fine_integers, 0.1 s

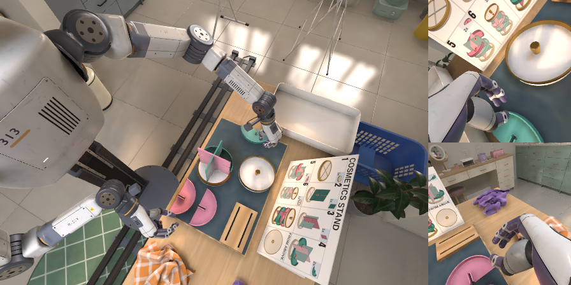R 387 -49 163, 55 45 -71, 63 -77 0, 17, tips 15 31 124, 24 63 125, 6 63 125, -10 40 66, -21 39 59. L 563 423 68, -19 9 -98, -93 31 21, 14, tips 15 -32 125, 24 -61 126, 7 -61 126, -10 -40 66, -22 -39 59. Camera 550 -33 922, -20 37 -91, 90 44 -1
38710,-4926,16295,-25266,-8983,-10480,1695,1480,3094,12410,2414,6270,12535,620,6308,12512,-997,3998,6576,-2114,3868,5913,56344,42284,6821,17578,-24568,-2800,1418,1486,-3205,12457,2412,-6100,12565,663,-6146,12570,-979,-3982,6647,-2156,-3938,5930

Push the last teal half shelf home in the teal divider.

38718,-4925,16293,-25263,-8984,-10478,1699,1482,3025,12418,2412,6275,12533,618,6312,12509,-1001,4003,6595,-2074,3880,5870,57269,43668,7636,14338,-26768,-2819,1434,1493,-3184,12461,2413,-6094,12566,664,-6140,12572,-982,-3975,6649,-2111,-3916,5940
